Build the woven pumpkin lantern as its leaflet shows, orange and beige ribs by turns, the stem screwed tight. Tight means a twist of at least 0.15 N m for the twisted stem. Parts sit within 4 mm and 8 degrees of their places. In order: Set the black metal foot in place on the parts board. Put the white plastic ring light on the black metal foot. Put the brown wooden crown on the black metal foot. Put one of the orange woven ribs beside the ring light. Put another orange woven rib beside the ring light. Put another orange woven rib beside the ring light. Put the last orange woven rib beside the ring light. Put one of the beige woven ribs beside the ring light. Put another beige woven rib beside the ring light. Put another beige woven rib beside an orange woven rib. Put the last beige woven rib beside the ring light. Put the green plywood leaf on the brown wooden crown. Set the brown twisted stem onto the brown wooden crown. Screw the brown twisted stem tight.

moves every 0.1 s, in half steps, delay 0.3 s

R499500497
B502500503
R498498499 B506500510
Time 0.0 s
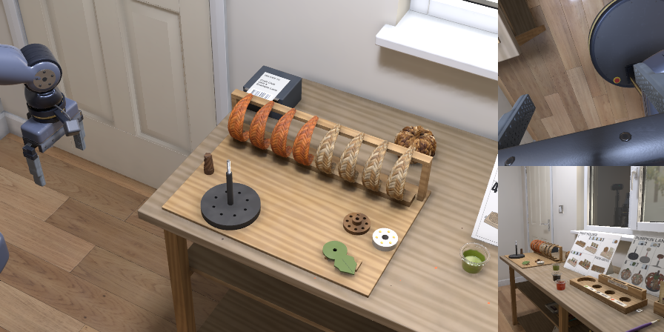C543 R401769546500600500449500414110e337668512

B512500519
B519500529
B525500539
B530501547
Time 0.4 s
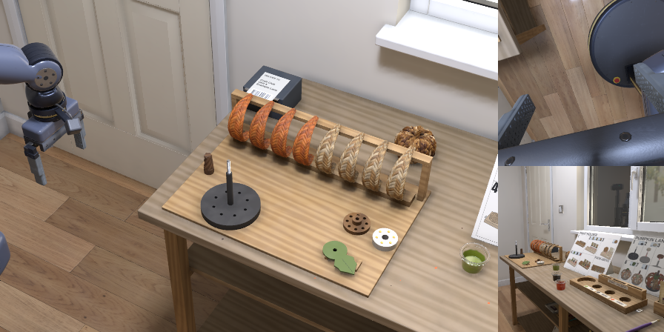C543 R402769547500600500451500413110e338668511

B534501554
R501500498 B539501562
B542502568
B546502573
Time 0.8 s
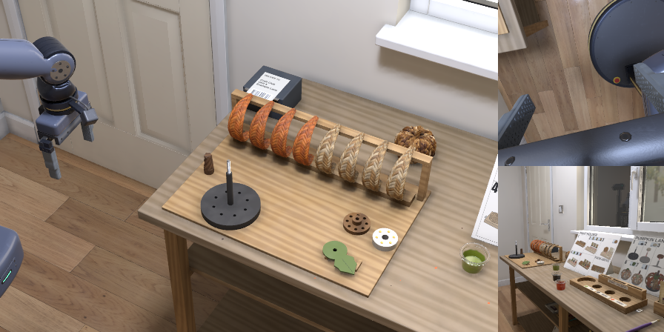C543 R407769553500600500462500407110e347668509

B549502577
B549503577
B549503579
B549503578
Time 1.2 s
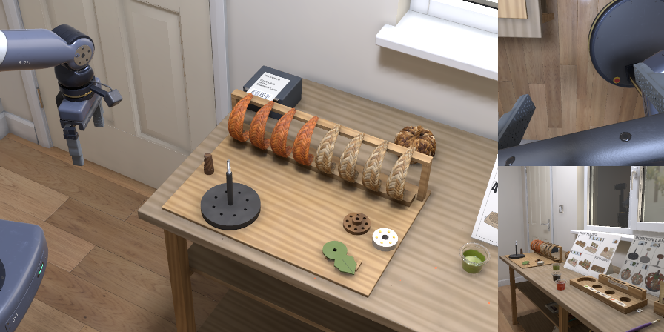C543 R414769563500600500483500402110e364668508

B549502578
B547502574
B545502572
B541502566
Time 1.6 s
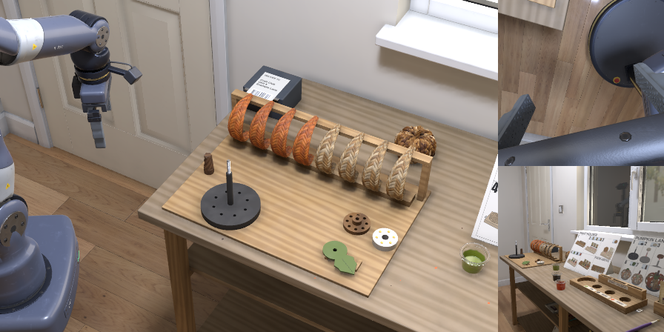C543 R419769576500600500507500400110e384668511

B538502560
B533501553
B528500545
B522500536
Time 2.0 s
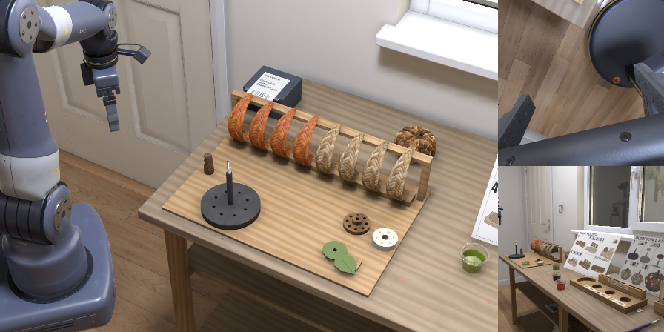C543 R421769589500600500528500404110e400668517

B517500527
B511500516
B505500508
hold
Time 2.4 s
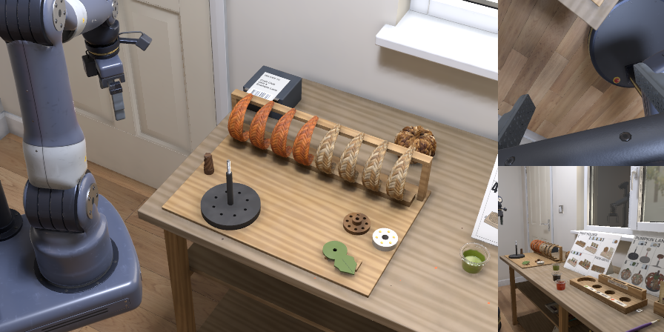C543 R420769596500600500540500408110e410668524

hold
hold
hold
R519508493500496500495
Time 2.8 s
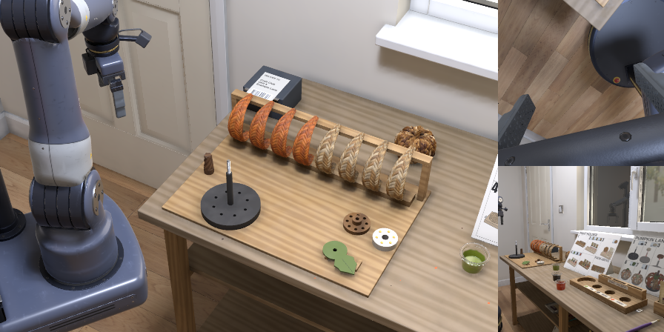C543 R420769598500600500542500409110e412668525

R541518488500494500484
R567530484500490500500
R586538480500486500484
R594544477500484500500
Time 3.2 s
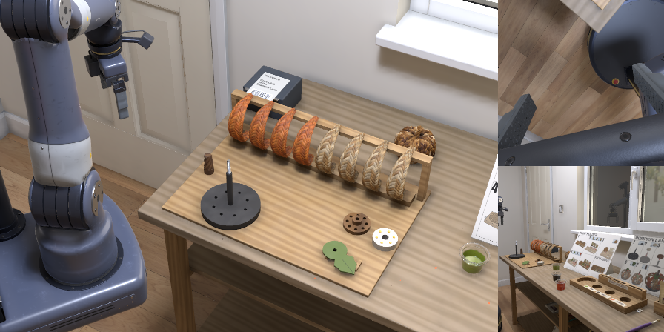C543 R423770597500600500544500410103e413668525

R599546475500484500485
R599546475501484498500
R601546475501484498485
R601546475501482498500
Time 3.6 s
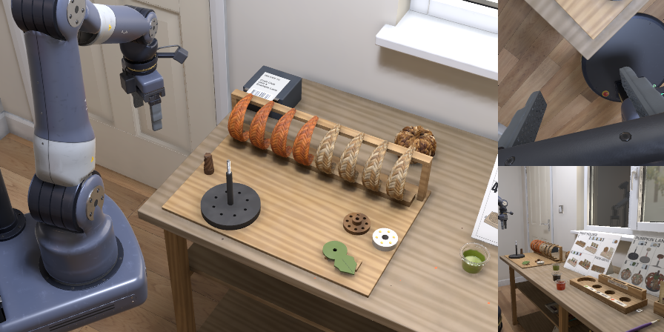C543 R441779593499600500553500415078e417668530

R601546475501482498487
R594544477499484497500
R589542477499486497494
R567530482501490498500
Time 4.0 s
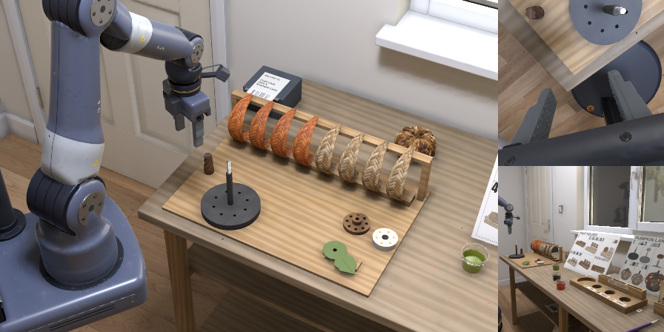C543 R463789588499600501563501422055e427672537

R544518489501492498500
R520508494
R505502498
hold
